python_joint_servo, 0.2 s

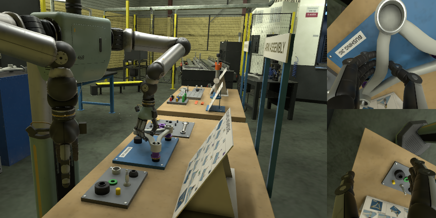R joints 117 74 -133 127 -73 -4 5, 374 -371 149, -1 0 -100, -71 71 1, 126, tips 0 -75 145, 23 74 147, 0 74 147, -23 74 147. L joints 87 39 -118 132 -67 -21 65, 323 162 70, 0 -3 -100, 41 91 -3, 23, tips 0 22 144, 23 -18 146, 0 -18 146, -23 -21 146. Torso joints 855. Base. Camera 921 -854 499, -44 87 -24, 89 46 3
right.servo_j([2.043, 1.289, -2.315, 2.222, -1.266, -0.065, 0.090])
right.gripper.move(0.126)
right.move_thumb(0.000, -0.075, 0.145)
right.move_index(0.023, 0.074, 0.147)
right.move_middle(0.000, 0.074, 0.147)
right.move_ring(-0.023, 0.074, 0.147)
left.servo_j([1.522, 0.683, -2.059, 2.312, -1.164, -0.370, 1.131])
left.gripper.move(0.023)
left.move_thumb(0.000, 0.022, 0.144)
left.move_index(0.023, -0.018, 0.146)
left.move_middle(0.000, -0.018, 0.146)
left.move_ring(-0.023, -0.021, 0.146)
torso.move(0.855)
base.move(0.000, 0.000, 0.000)

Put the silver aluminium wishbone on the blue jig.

right.servo_j([2.043, 1.290, -2.315, 2.222, -1.265, -0.066, 0.089])
left.servo_j([1.518, 0.672, -2.061, 2.312, -1.170, -0.380, 1.144])
left.gripper.move(0.008)
left.move_thumb(0.000, -0.021, 0.117)
left.move_index(0.023, 0.008, 0.134)
left.move_middle(0.000, 0.009, 0.134)
left.move_ring(-0.023, 0.007, 0.134)
